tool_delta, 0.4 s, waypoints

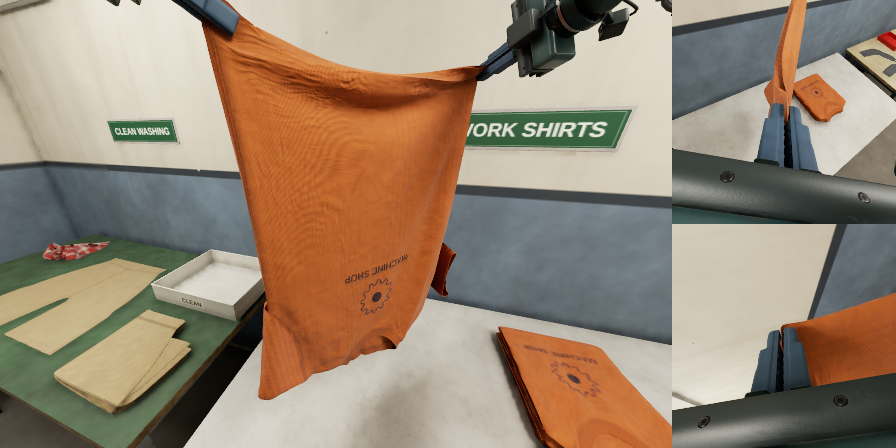R 284 -110 505, -25 35 90, 17 94 -31, 3. L -119 -112 302, 76 47 45, 49 3 -87, 3. Base. Head 0 22. Camera 1469, 0 37 93, 100 0 0

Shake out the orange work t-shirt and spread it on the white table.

R500500500500500500497 L500500500500500500502 B505505523 E500501
